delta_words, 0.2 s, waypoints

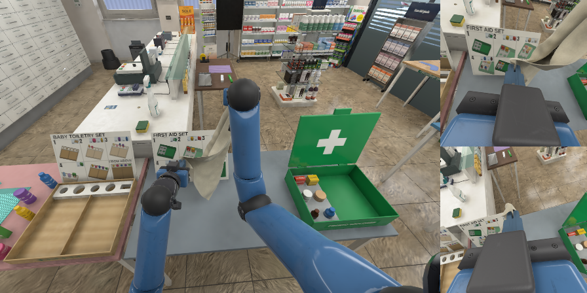R 61 303 574, 3 50 87, 100 0 -4, 2. L -143 500 440, 7 41 91, 100 0 -8, 2. Base. Camera 1647, 0 68 73, 100 0 0

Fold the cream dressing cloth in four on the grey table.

R right 23 down 33 away 2 ccw 2 close 2 L left 43 up 21 away 21 tipnear 1 ccw 2 close 2 B500500500
